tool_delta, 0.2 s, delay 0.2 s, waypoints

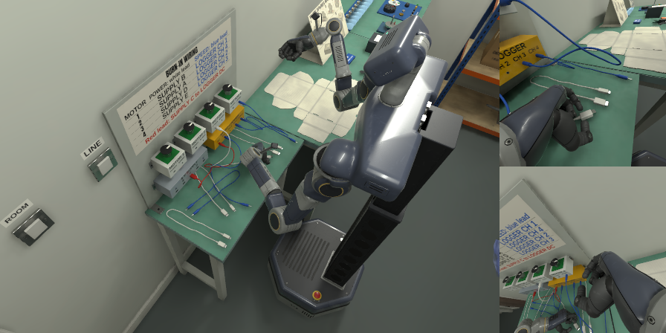R 168 844 1170, -54 48 -69, -67 26 70, 6, tips 17 32 106, 18 63 108, 6 43 74, -10 40 66, -21 39 60. L 110 1201 924, 46 88 11, 23 0 -97, 11, tips 18 -28 107, 18 -66 108, 7 -43 74, -10 -40 66, -21 -39 60. Base. Camera 1216, 2 81 59, 100 -2 0

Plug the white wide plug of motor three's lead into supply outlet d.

R500500500500500500501t499499500i499499501m500500500r500500500l500500500 L498496503489500491501t500500500i500500500m500500500l499500500 B500500500
